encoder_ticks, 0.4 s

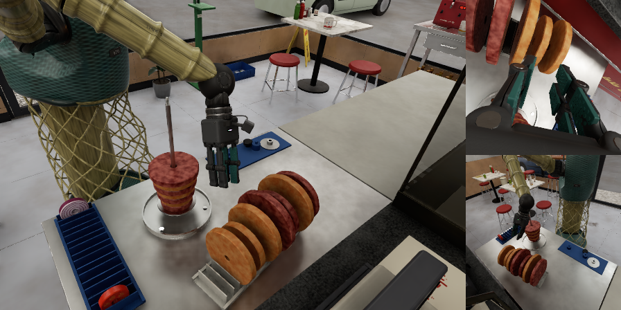R joints 129 33 29 97 -89 -58 66, 854 -365 249, 30 -36 -88, -26 -92 29, 32. Torso joints 685. Camera 1090 -872 744, -31 73 -60, 90 42 5
3518,2424,2381,3151,1035,1390,2803,32,685

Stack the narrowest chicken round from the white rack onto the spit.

3479,2515,2412,3110,1075,1506,2752,32,684
